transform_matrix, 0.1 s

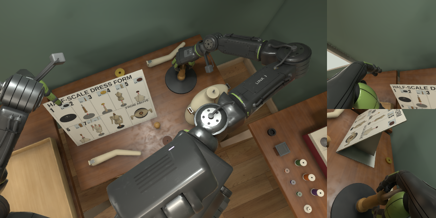R 285 -452 142, 0 -2 -100, 78 63 -1, 30, tips 16 24 124, 24 70 125, 6 70 126, -10 41 61, -21 39 56. L 491 8 491, 0 0 -100, -100 0 0, 96, tips 15 12 123, 23 -106 124, 6 -106 125, -10 -40 66, -21 -39 59. Base. Camera 70 -40 1109, 17 -19 -97, -79 -61 -1
right matrix: -0.626 0.780 0.003 0.285 0.780 0.626 -0.017 -0.452 -0.015 -0.009 -1.000 0.142; gripper: 0.030; thumb: 0.016 0.024 0.124; index: 0.024 0.070 0.125; middle: 0.006 0.070 0.126; ring: -0.010 0.041 0.061; little: -0.021 0.039 0.056
left matrix: 0.000 -1.000 -0.003 0.491 -1.000 0.000 0.001 0.008 -0.001 0.003 -1.000 0.491; gripper: 0.096; thumb: 0.015 0.012 0.123; index: 0.023 -0.106 0.124; middle: 0.006 -0.106 0.125; ring: -0.010 -0.040 0.066; little: -0.021 -0.039 0.059
base: 0.000 0.000 0.000

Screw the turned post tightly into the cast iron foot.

right matrix: -0.886 0.463 0.009 0.286 0.463 0.886 -0.013 -0.451 -0.014 -0.007 -1.000 0.143; gripper: 0.031; ring: -0.010 0.041 0.063; little: -0.021 0.039 0.059
left matrix: 0.000 -1.000 -0.004 0.491 -1.000 0.000 0.002 0.007 -0.002 0.004 -1.000 0.491; little: -0.021 -0.039 0.060
